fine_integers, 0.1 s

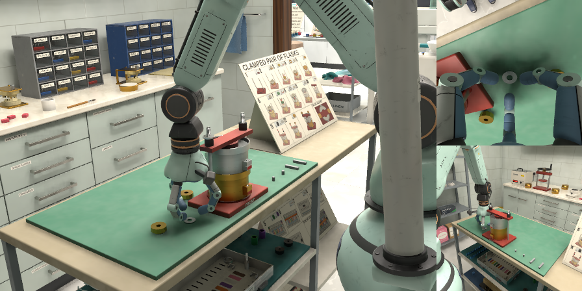R 378 146 26, 1 0 -100, 76 65 1, 36, tips 0 -26 133, 23 13 132, -22 13 133. Base. Camera -246 839 499, 58 -75 -32, -80 -60 -4
37787,14596,2638,13114,28505,114,3601,0,-2641,13262,2260,1290,13240,-2197,1311,13256,0,0,0

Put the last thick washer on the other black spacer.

37787,14595,2138,13106,28505,114,3665,0,-2611,13256,2249,1252,13239,-2215,1348,13260,-5,-1,0
